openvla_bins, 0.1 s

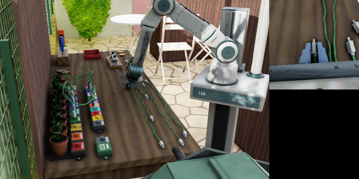R -33 -25 1795, -17 33 93, 97 -9 21, 15. Base. Camera 699, 0 -92 -39

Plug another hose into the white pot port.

128 124 126 128 129 128 0 128 128 128
